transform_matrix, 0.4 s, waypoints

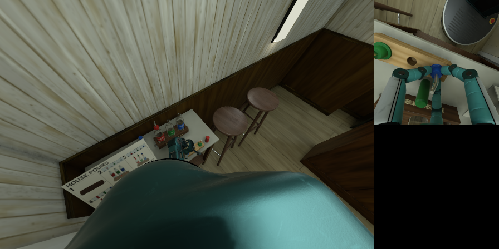R 363 -148 848, 0 0 -100, -4 100 0, 22, tips 0 -20 150, 16 9 150, -16 9 150. Base. Camera 92 -28 1715, 47 -22 -85, -41 -91 0
matrix: -0.999 -0.044 0.002 0.363 -0.044 0.999 -0.002 -0.148 -0.002 -0.002 -1.000 0.848; gripper: 0.022; thumb: 0.000 -0.020 0.150; index: 0.016 0.009 0.150; middle: -0.016 0.009 0.150
base: 0.000 0.000 0.000

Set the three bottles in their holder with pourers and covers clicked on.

gripper: 0.005; thumb: 0.000 -0.012 0.148; index: 0.005 0.003 0.145; middle: -0.005 0.003 0.145
